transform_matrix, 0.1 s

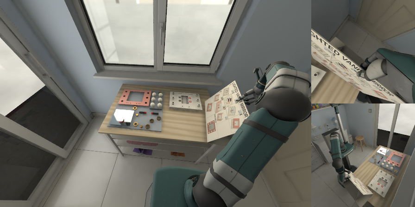R 560 -301 1044, 11 60 -80, -15 -78 -60, 0, tips 16 41 124, 21 53 126, 4 54 125. Base. Head 7 47. Camera 19 182 1534, 67 8 -73, 12 -99 0
matrix: 0.983 -0.150 0.105 0.560 -0.183 -0.783 0.595 -0.301 -0.007 -0.604 -0.797 1.044; gripper: 0.000; thumb: 0.016 0.041 0.124; index: 0.021 0.053 0.126; middle: 0.004 0.054 0.125
base: 0.000 0.000 0.000
head: 0.120 0.824

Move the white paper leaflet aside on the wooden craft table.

matrix: 0.983 -0.148 0.105 0.560 -0.182 -0.783 0.595 -0.300 -0.006 -0.604 -0.797 1.031; thumb: 0.022 0.073 0.107; index: 0.018 0.030 0.114; middle: 0.005 0.045 0.121
